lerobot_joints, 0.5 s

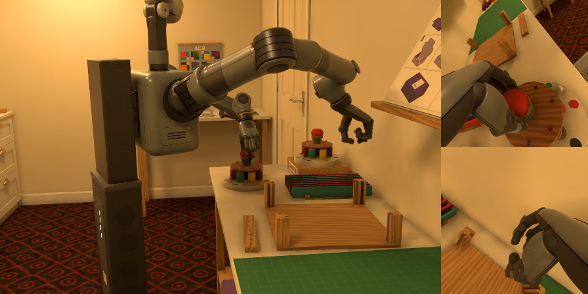R joints 118 93 -122 105 -101 53 -121, 569 -332 245, 0 0 -100, 94 -35 0, 5, tips 17 31 108, 25 61 109, 6 44 75, -13 41 66. L joints 70 79 -90 103 -47 53 94, 453 158 125, 0 0 -100, 18 98 0, 43, tips 17 -16 124, 26 -76 125, 6 -75 124, -13 -40 61. Torso joints 660. Base. Camera -430 -1401 560, 43 88 -22, 89 -45 -2
{"right_j1.pos": 117.8, "right_j2.pos": 93.4, "right_j3.pos": -121.9, "right_j4.pos": 105.3, "right_j5.pos": -101.3, "right_j6.pos": 52.7, "right_j7.pos": -121.2, "right_grip.pos": 5, "right_thumb_x.pos": 17.4, "right_thumb_y.pos": 31.2, "right_thumb_z.pos": 107.8, "right_index_x.pos": 25.2, "right_index_y.pos": 61.2, "right_index_z.pos": 109.1, "right_middle_x.pos": 5.6, "right_middle_y.pos": 43.7, "right_middle_z.pos": 75.0, "right_ring_x.pos": -13.1, "right_ring_y.pos": 40.5, "right_ring_z.pos": 66.5, "left_j1.pos": 69.7, "left_j2.pos": 79.2, "left_j3.pos": -90.1, "left_j4.pos": 102.6, "left_j5.pos": -47.5, "left_j6.pos": 53.2, "left_j7.pos": 94.0, "left_grip.pos": 44, "left_thumb_x.pos": 16.7, "left_thumb_y.pos": -16.1, "left_thumb_z.pos": 123.7, "left_index_x.pos": 26.1, "left_index_y.pos": -75.6, "left_index_z.pos": 124.9, "left_middle_x.pos": 5.6, "left_middle_y.pos": -74.9, "left_middle_z.pos": 124.3, "left_ring_x.pos": -13.2, "left_ring_y.pos": -40.4, "left_ring_z.pos": 61.2, "t1.pos": 660.3, "forward.pos": 0.0, "left.pos": 0.0, "turn_left.pos": 0.0}

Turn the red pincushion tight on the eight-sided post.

{"right_j1.pos": 117.9, "right_j2.pos": 93.6, "right_j3.pos": -121.9, "right_j4.pos": 105.3, "right_j5.pos": -101.2, "right_j6.pos": 52.8, "right_j7.pos": -121.5, "right_grip.pos": 5, "right_thumb_x.pos": 17.4, "right_thumb_y.pos": 30.8, "right_thumb_z.pos": 107.8, "right_index_x.pos": 25.5, "right_index_y.pos": 61.2, "right_index_z.pos": 109.1, "right_middle_x.pos": 5.6, "right_middle_y.pos": 43.7, "right_middle_z.pos": 75.1, "right_ring_x.pos": -13.3, "right_ring_y.pos": 40.6, "right_ring_z.pos": 65.9, "left_j1.pos": 77.4, "left_j2.pos": 58.6, "left_j3.pos": -91.7, "left_j4.pos": 83.8, "left_j5.pos": -55.7, "left_j6.pos": 91.4, "left_j7.pos": 49.2, "left_grip.pos": 29, "left_thumb_x.pos": 18.7, "left_thumb_y.pos": -35.5, "left_thumb_z.pos": 119.6, "left_index_x.pos": 25.3, "left_index_y.pos": -65.8, "left_index_z.pos": 123.5, "left_middle_x.pos": 5.6, "left_middle_y.pos": -67.6, "left_middle_z.pos": 122.9, "left_ring_x.pos": -13.2, "left_ring_y.pos": -41.4, "left_ring_z.pos": 57.3, "t1.pos": 659.0, "forward.pos": 0.0, "left.pos": 0.0, "turn_left.pos": 0.0}
